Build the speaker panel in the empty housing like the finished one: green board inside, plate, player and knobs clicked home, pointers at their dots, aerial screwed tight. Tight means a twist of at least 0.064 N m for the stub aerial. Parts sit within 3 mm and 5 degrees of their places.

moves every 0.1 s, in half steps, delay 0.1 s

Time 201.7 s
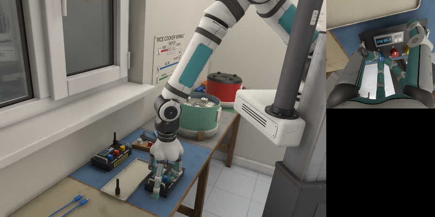C521 R511630425506600503600494496012t500487643i589471645m508512646r492512645l411471645e559480434

hold
R503498500
hold
hold
hold
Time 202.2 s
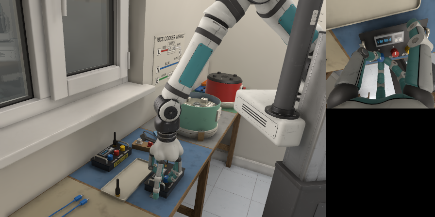C521 R511630425506600503600494496012t500487643i589471645m509512646r492513645l411471645e559480434

R502502501
R502506501
R502508501
R502508501
hold
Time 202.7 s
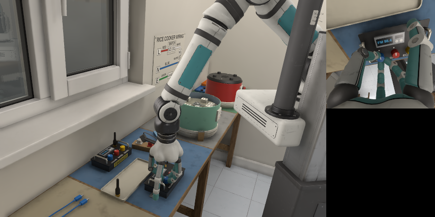C521 R511631425506600503600494496012t500487643i589471645m509512646r492513645l411471645e558481434

hold
R502504501
R502510501
R502516501
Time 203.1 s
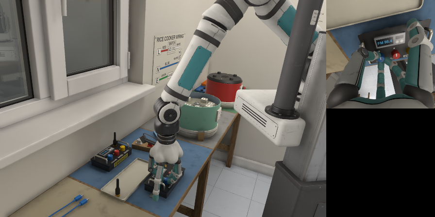C521 R511632425506600503600494496013t500487643i589471645m509512646r492513645l411471645e558481434

R502520501
R503524502
R503526502
hold
